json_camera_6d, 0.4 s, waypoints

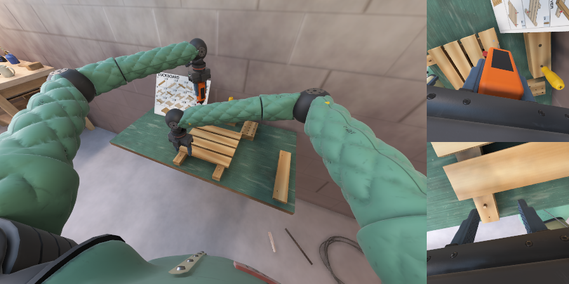R -156 48 746, 0 69 72, 92 28 -27, 65. L -71 -282 806, 1 69 72, 80 -44 41, 42. Base. Head 11 45. Camera 648, 0 -70 -72
{"right": {"position": [-0.156, 0.048, 0.746], "rotation": [0.387, -0.668, 0.636, 0.922, 0.279, -0.268], "gripper": 0.065}, "left": {"position": [-0.071, -0.282, 0.806], "rotation": [-0.597, -0.575, 0.559, 0.802, -0.435, 0.409], "gripper": 0.042}, "base": [0.000, 0.000, 0.000], "head": [0.184, 0.790]}

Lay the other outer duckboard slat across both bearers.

{"right": {"position": [-0.002, 0.062, 0.723], "rotation": [0.395, -0.661, 0.638, 0.919, 0.285, -0.273], "gripper": 0.073}, "left": {"position": [-0.070, -0.282, 0.807], "rotation": [-0.597, -0.575, 0.560, 0.802, -0.434, 0.410], "gripper": 0.032}, "base": [0.000, 0.000, 0.000], "head": [0.183, 0.790]}
